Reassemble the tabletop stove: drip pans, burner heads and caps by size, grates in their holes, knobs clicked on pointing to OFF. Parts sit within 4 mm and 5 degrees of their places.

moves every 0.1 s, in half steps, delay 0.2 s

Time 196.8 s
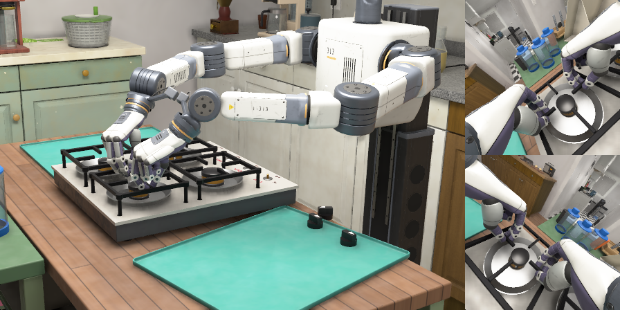C518 R442633634509598484434494425001t516538623i524556625m505550624r490543556l478542551e486585736 L457633609489599513594506534001t514463624i523445626m505449624r490457555l478458551e568590612

Rt499506498i499497499m502498499 L499500502t500494498i499504499m500502499
R501500498t500498500i500501500m501501500 L499496502t500501500i500498500m500498500
R501492498t500497500i500503500m500503500 L499490502t500503500i500496500m500496500
R503478499t499494500i500507500m500510500r500500501l500500501 L501480503500500500500t500505500i500492500m500492500r500500501l500500501
R501456503t499493500i500509500m501513501r500497503l500499504 L512466499t501517499i500482499m500480500r500501504l501502503e510478489
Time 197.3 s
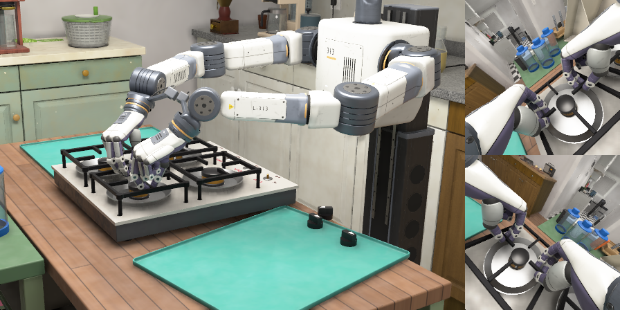C518 R442633634510598484434494425004t517535624i524557625m505551624r490543556l478542551e486585736 L457633609489599513594506533005t514465624i523444626m505447625r490457555l478458551e568589612

R500440509t499495500i500505500m501510501r500498506l500499503e493464510 L527464496498498499500t501516500m500482501r500503505l501503504
R500430518t499498500r500499504l501498505e490456524 L555474490498496499500t501510500m501487501r500502506l500501503
R500428531502502501500r500500503l500500503 L579488486499494497500i501497500r500501503l500501502
R499428547504504502500r500500502l500500503 L598496483497494496500r500500502l500500502
R499430560504504502500r500500502l500500502 L607496483496494496500r500500502
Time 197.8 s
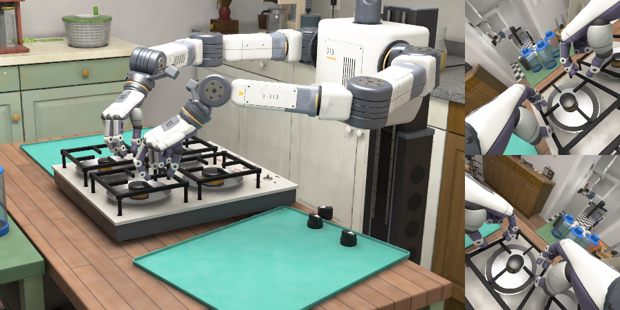C518 R442619636509598484435494425021t515528624i524565625m506564625r490541561l478540556e484578739 L465626608489599512593506535040t515481624i523426625m506426625r490460562l478460555e574585607

R498438575502506501500r500500502 L612500483497492496500l500500502
R500448583503506499500r500500502 L609500484498492495500r500500502e600490470
R499454591504506500500r500500502l501500501 L610502482498494495500r500500502l500500502
R499460596506506501500 L609500484498494495500
R498466602505508503500e494476591 L610502482498492495500
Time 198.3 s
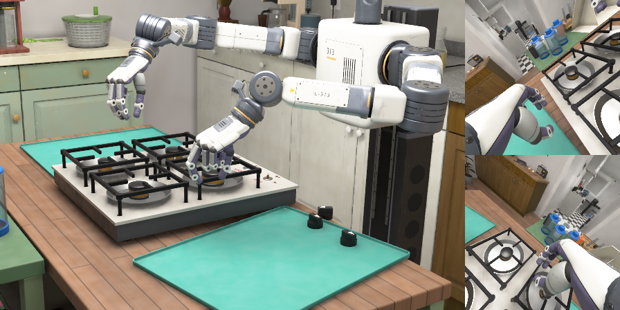C518 R442603655507599486431494428021t515528624i524565625m506565625r490541564l478540558e479569756 L494625603491599508591505541040t515481624i524426625m506426626r490460564l478461558e600584596

R499472605505508503500l500499501e500478594 L610502482496492496500r500500501l501500501
R499476605504508500500e504484589 L610504482496494496500
R499480605504508500500 L612506483498494495500
R498484606506508501500 L610510482498492495500
R498486606506508501500 L608512481498492495500
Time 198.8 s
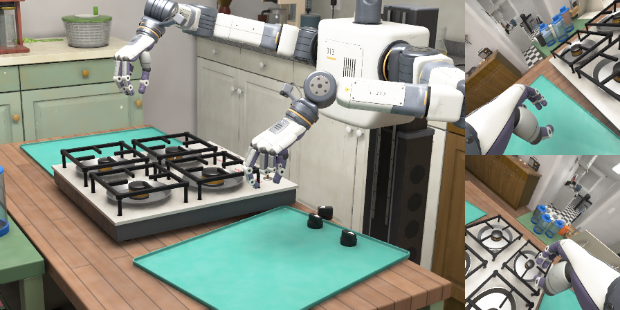C518 R441594683504599489426496433021t515528624i524565625m506565625r490541565l479539560e478563781 L524626598494600504588503547040t515481624i524426625m506426626r490460566l479461559e628583594

R498488606506508501500 L606518482498492495500
R498490606506508501500 L605526484497494496500
R498492606506506501500e530504582 L600538484497494496500
R499494607504506500500 L586546485498494495500
R498496606504508500500 L562554489497496496500
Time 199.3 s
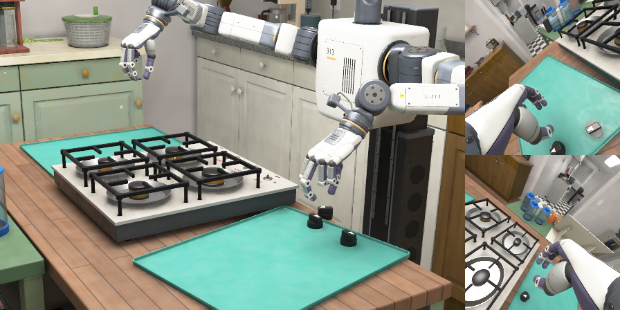C518 R441591712502600494421498439021t515528624i524565625m506565625r490541565l479539560e483565805 L553631593497600501585502553040t515481624i524426625m506426626r490460566l479461559e656581602

R496498606506508501500 L538554495499498497500
R497498604506508501500 L519544498
R498502597506508501500 L505526498
R499508582504506500500 L501510498
R500514563502504501500
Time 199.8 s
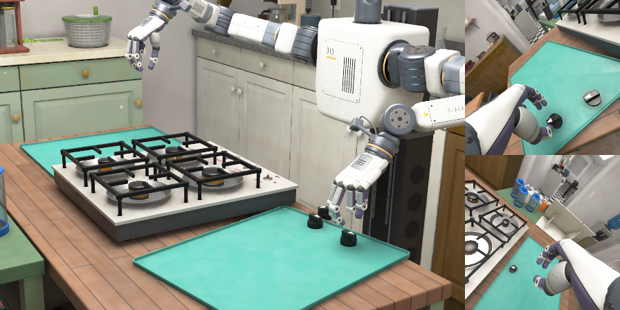C518 R441590740500600498417499445021t515528624i524565625m506565625r490541565l479539560e493568825 L565643591500600500583500555040t515481624i524426625m506426626r490460566l479461559e668578609

R498518535502504501500
R499516515
hold
R500502500
L500500500
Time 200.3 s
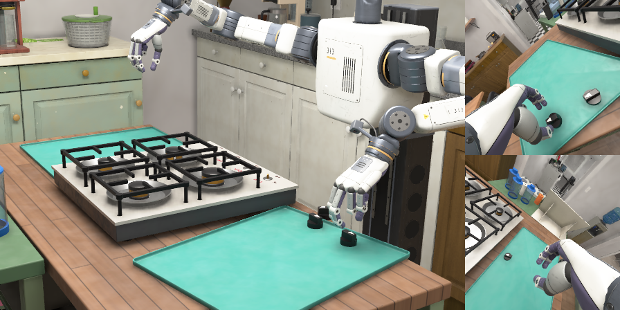C518 R441594752500600500415500448021t515528624i524565625m506565625r490541565l479539560e500572834 L566644591500600500583500556040t515481624i524426625m506426626r490460566l479461559e668578609

hold
L500504500t500495500i500505500m500506500
L500512500500498500500
L500522500i500505500m500506499
L500528500t500496500i500505500m500506499
L500530500i500505500m500505500
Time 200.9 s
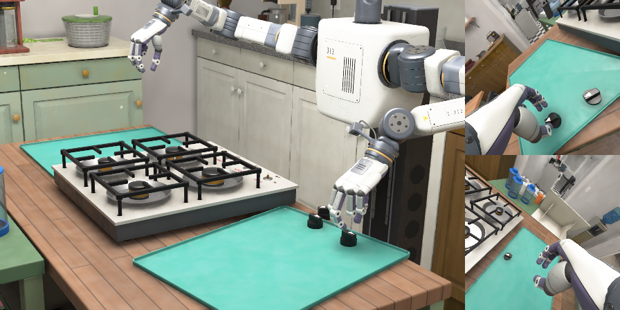C518 R441594752500600500415500448021t515528624i524565625m506565625r490541565l479539560e500572834 L565646591500600500583500556032t515477624i524430625m506431626r490460566l479461559e667578609

L499526502t500496500i500505500m500504500
L500520500t500496500i500505500m500504500
L500510500t500496500i500505500m500505500
Lt500496500i500505500m500505500
Lt500496500i500505500m500505500
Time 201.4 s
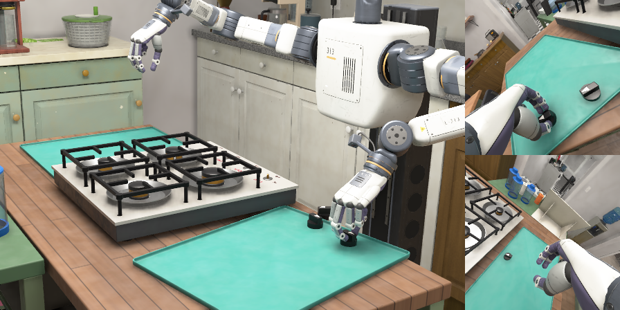C518 R441594752500600500415500448021t515528624i524565625m506565625r490541565l479539560e500572834 L565652591500600500583500556019t515472624i524438625m506438625r490460566l479461559e665579607

Lt500501500i500505500m500505500
Li500506500m500505500
Lt500497499i499501499m500501499
Lt501488497i499502498m500501498r500500498l500500499
Lt501481495i499504498m500503498r500500497l500500497
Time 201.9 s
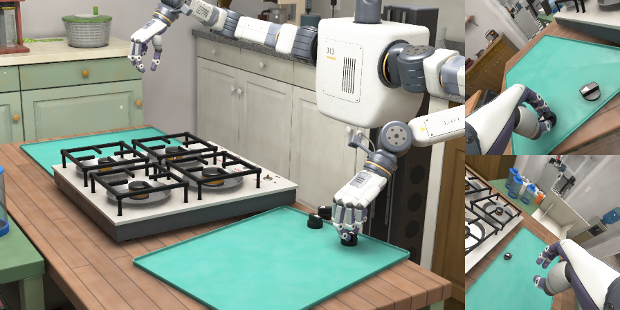C518 R441594752500600500415500448021t515528624i524565625m506565625r490541565l479539560e500572834 L565652591500600500583500556012t515472625i524445626m506445626r490460566l479461559e665579607

Lt501482494i499507497m499506497
Lt501484495i498509497m499508497r500500497l501500497
Lm499509496r500500497
Ll501499498
L500498500r500500497l500500498
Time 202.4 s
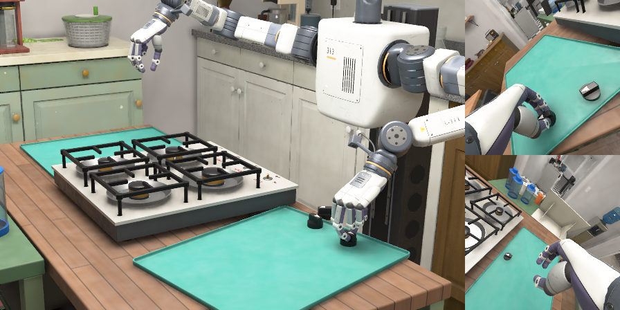C518 R441594752500600500415500448021t515528624i524565625m506565625r490541565l479539560e500572834 L565653591500600500583500556008t515467624i524443625m506443625r491460562l479461556e665579607

L500490500
L499476502r499500497l500500498
L498458504500502500500
L493444510500506500500
L483434525500514500500r500499499l500499499
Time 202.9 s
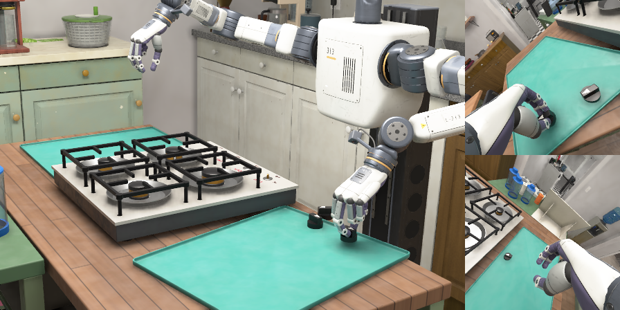C518 R441594752500600500415500448021t515528624i524565625m506565625r490541565l479539560e500572834 L565649592500600500583500556008t515467624i523443625m506444625r490460558l479460553e666579608

L475434541500522500500
L464442558500532500500
L457452572500540500500r500499499l500499499
L451462578500544500500
L449474584500546500500
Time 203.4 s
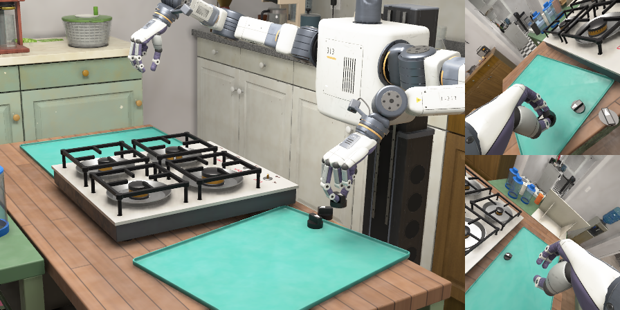C518 R441594752500600500415500448021t515528624i524565625m506565625r490541565l479539560e500572834 L559633602500600500592500538008t515467624i523443625m506444625r490459557l478459552e665578607

L444482588500548500500r500498499
Re501500498 L444486588500550500500e427506467
L444492588500550500500
L446494589502548501500
L445500591503548499500
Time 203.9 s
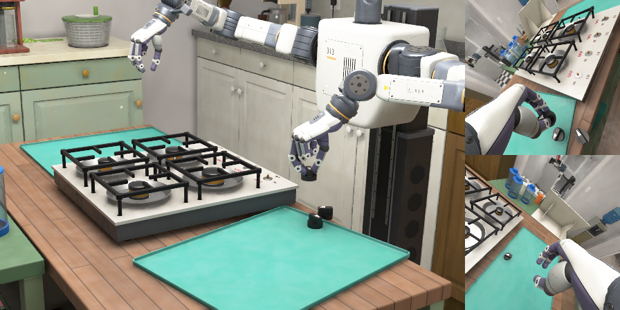C518 R441594752500600500415500448021t515528624i524565625m506565625r490541565l479539560e500572834 L545627625500600499600500495008t515467624i523443625m506444625r490457556l478458551e650581600

L444500588500550500500
L444500588500550500500
L445500591502548501500e393504495
Re502496501 L445500591502548501500
L447500587500548500500
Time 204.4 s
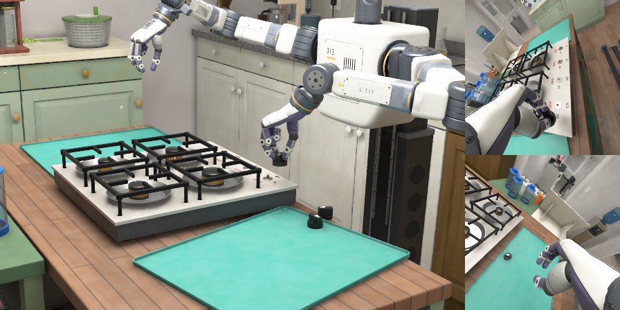C518 R441594752500600500415500448021t515528624i524565625m506565625r490541565l479539560e500572834 L530626650500600500587500450008t515467624i523443625m506444625r490457556l478458551e623584594

L447506587500548500500
L451514578502544501500
L462524562502534501500
R500500500 L474530543500522500500
L487528521500512500500
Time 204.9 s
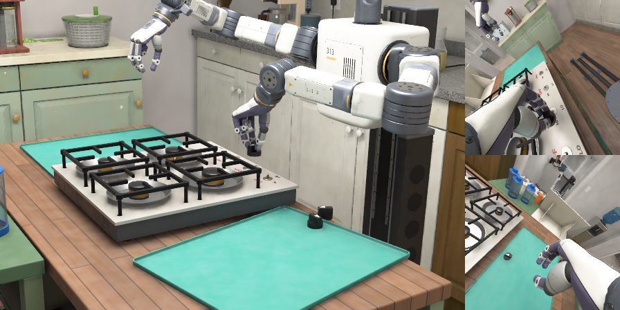C518 R440594752500600500415500448021t515528624i524565625m506565625r490541565l479539560e500572834 L516628672500600500558500419008t515467624i523443625m506444625r490457556l478458551e593586598

L496522507
hold
hold
hold
L500500500
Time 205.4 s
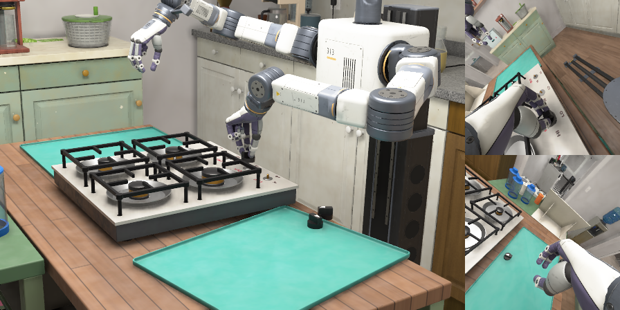C518 R441594752500600500415500448021t515528624i524565625m506565625r490541565l479539560e500572834 L514634677500600500552500414008t515467624i523443625m506444625r490457556l478458551e586590602

L498502499502502501500
L498506499504502502500
L498510499
L497510501
L499510502
L500512500
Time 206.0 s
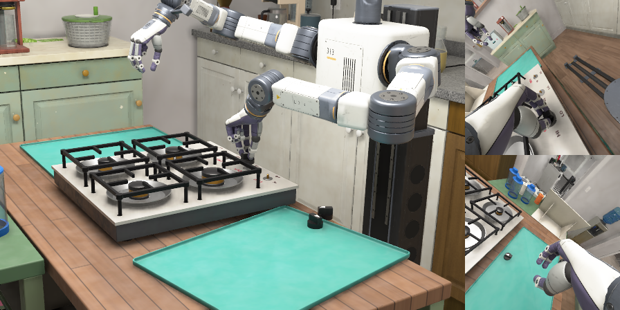C518 R441594752500600500415500448021t515528624i524565625m506565625r490541565l479539560e500572834 L513635677499600502551502414008t515467624i523443625m506444625r490457556l478458551e586591602

L500512500
L500514500
L500510500
hold
hold
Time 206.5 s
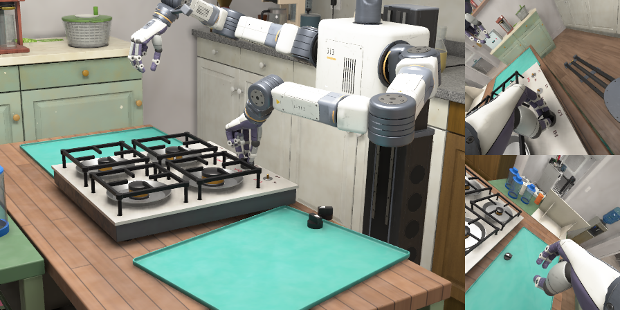C518 R441594752500600500415500448021t515528624i524565625m506565625r490541565l479539560e500572834 L513638677499600502551502414008t516467624i523444625m506444625r490457556l478458551e586593602

L500504500
L500506500
L500510500
L500514500
L500520500t500485495i499508497
L500526500
L498532499t501483495
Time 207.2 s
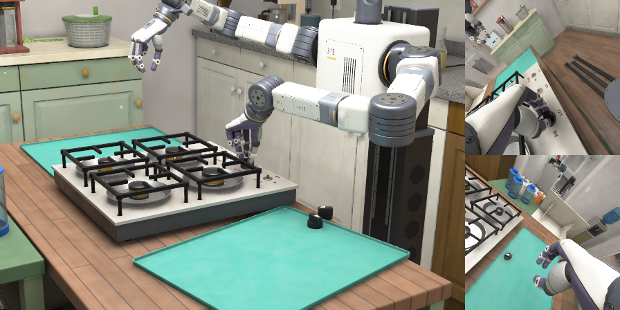C518 R441594752499600500415499448021t515528624i524565625m506565625r490541565l479539560e500572834 L513638677499600502551502414008t515467624i523444625m506444625r490457556l478458551e586593602

L499536497e502508501
hold
L498536499
hold
hold
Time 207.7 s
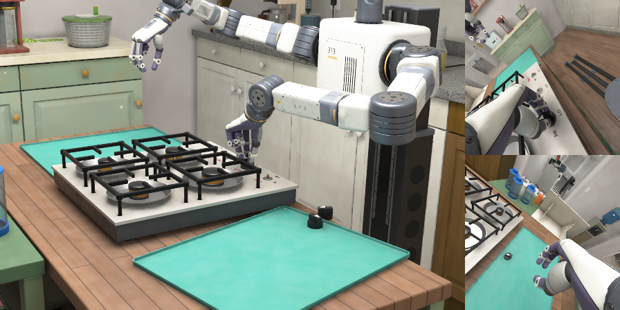C518 R441594753499600500415499448021t515528624i524565625m506565625r490541565l479539560e500572834 L513638677499600501551502414008t516467624i524444625m506445625r490457556l478458551e586592602

L501526498
L501518498
L500508500
L500500500
L500496500
L500494500
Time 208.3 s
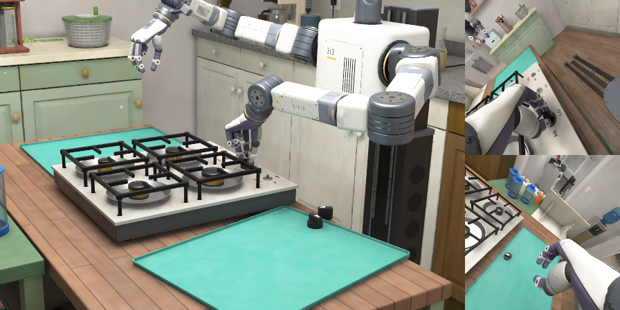C518 R441594752500600500415500448021t515528624i524565625m506565625r490541565l479539560e500572834 L513638677500600501551501414008t515467624i524444625m506444625r490457556l478458551e586592602

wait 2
L500494500t501487496i498506498m500506497
L500492500t500496499i499502499m500502499
L500484500t500501500i500499500m500499500
L500476500t500503500i501497500m500497500
L502462501t500505500i500495500m500495500
L505454498501502498500t500514500i500484500m500483500r500502504l500502504
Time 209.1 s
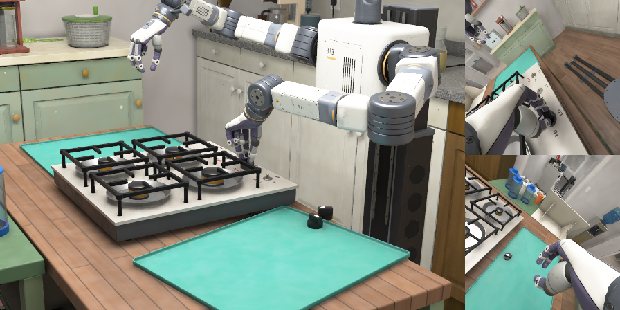C518 R440594752500600500415500448021t515528624i524565625m506565625r490541565l479539560e500572834 L513637677500600502551502414011t515468625i524442625m506443626r490457556l478458551e586592602

L515460483501506498500t500511500r500501504l500501503
L531472464498510499500r500502507l501502506
L552486446498514499500l500500503
L567496433500518500500i500499500r500500503l500500503e580496475
L574502425500520500500r500500502l500500502e587498479
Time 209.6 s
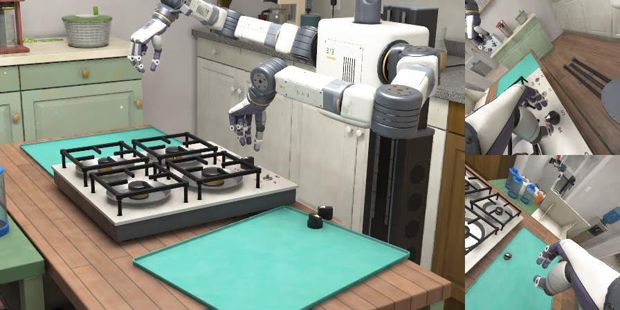C518 R440594752500600500415500448021t515528624i524565625m506565625r490541565l479539560e500572834 L516627673500600501547501412039t515481624i524427625m506426625r490459560l478460555e590588600

L576504422498522499500r500500502e590498483
L577510423498522499500
L577514423498522499500r500500502l501500501
L575520423498522499500
L574528425498522499500
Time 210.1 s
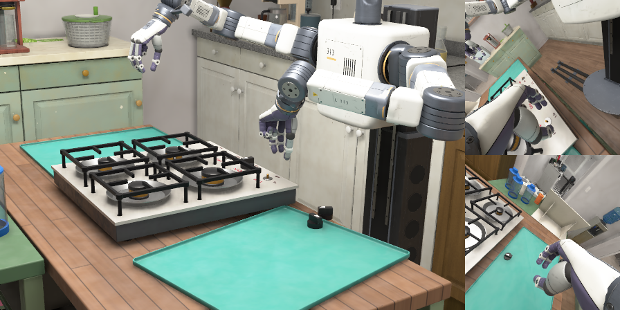C518 R441594752500600500415500448021t515528624i524565625m506565625r490541565l479539560e500572834 L536627653499600501530501405041t515481624i524426625m506425625r490459565l478460558e613588595

L567538429499520497500l500501501
L558546438501518498500
L543552455500512500500e541500507
L528554472498508499500e522500505
L513544487
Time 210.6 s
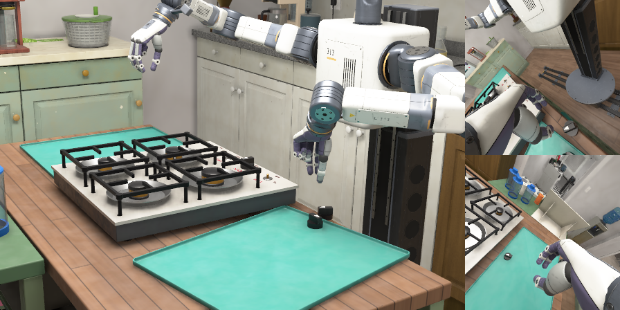C518 R441594752500600500415500448021t515528624i524565625m506565625r490541565l479539560e500572834 L555635634499600501512501401041t515481624i524426625m506425625r490459566l479461560e633589595

L504528496
L501514498
hold
hold
hold
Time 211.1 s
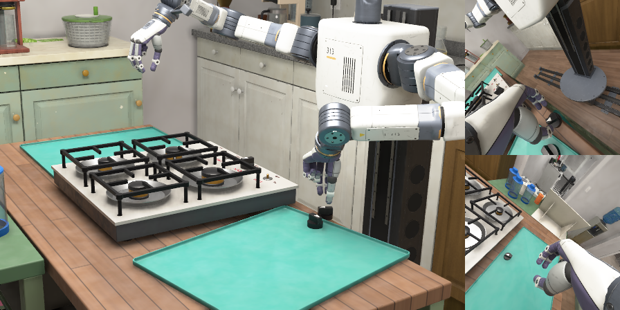C518 R440594752500600500415500448021t515528624i524565625m506565625r490541565l479539560e500572834 L559645630500600500508500400041t515481624i524426625m506425625r490459566l479461560e637589596

L499508502500502500500t500495500i500505500m500505500
L498518504
L499528502500502500500t500495500i500505500m500505500
L499532502t500496500i500505500m500505500
L500528500t500496500i500505500m500505500
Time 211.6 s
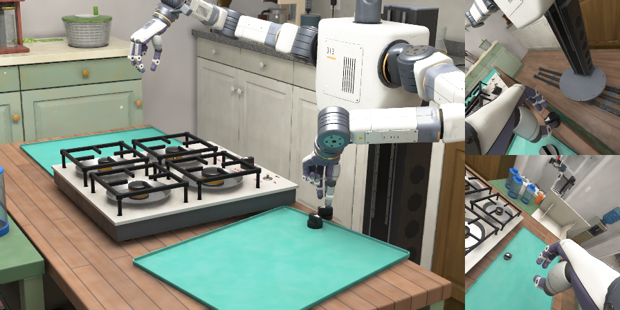C518 R441594752500600500415500448021t515528624i524565625m506565625r490541565l479539560e500572834 L558648630500600500507500400032t515477624i524430625m506430625r490459566l479461560e636590596

L500520500t499496500i500505500m500505500
L500510500t499495500i500505500m500506500
L500504500t500495500i500505500m500505500
Lt500495500i500506500m500506500
Lt500495500i500506500m500506500
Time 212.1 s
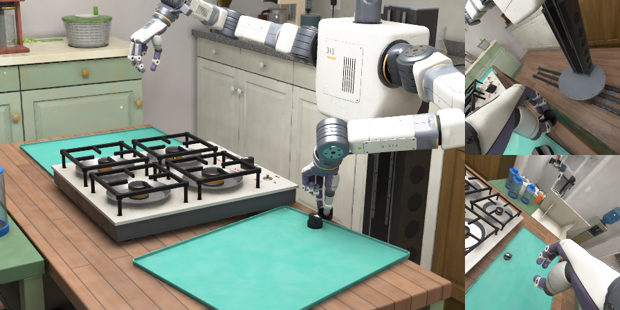C518 R441594752500600500415500448021t515528624i524565625m506565625r490541565l479539560e500572834 L558653630500600500507500400018t515471625i524438626m506438626r490459566l479461560e635592596

Lt500495500i500506500m500506500
Lt500499500i500503500m500501500
Lt501492498i499503499m500503498r500500499l500499499
Lt501485495i498505497m499506496r500500497l501500497
Lt502481493i498508496m499508495l501500497
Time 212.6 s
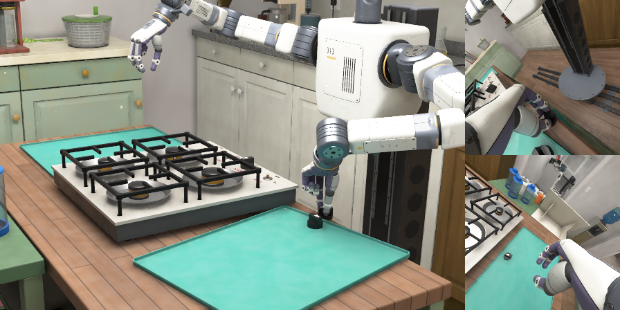C518 R441594752500600500415500448021t515528624i524565625m506565625r490541565l479539560e500572834 L558653630500600500507500400011t515469625i524444626m506443626r490459566l479461560e635592596

Lr500500497l501500497
Lt502482494i498510497m500509496r500500497l501500497
hold
Lr499500497l500500498
hold
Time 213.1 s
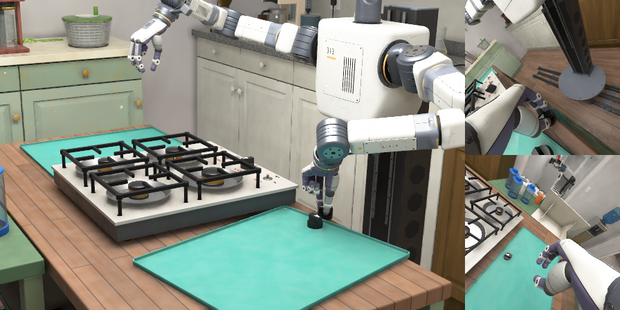C518 R441594752500600500415500448021t515528624i524565625m506565625r490541565l479539560e500572834 L558653630500600500507500400008t515466624i524443626m506443625r491460562l480461555e635592596

L500498500r500500497l500500498
L500492500
L500482500
L499464502r500499498l500499499
L495448506500498500500
L481438515500492500500
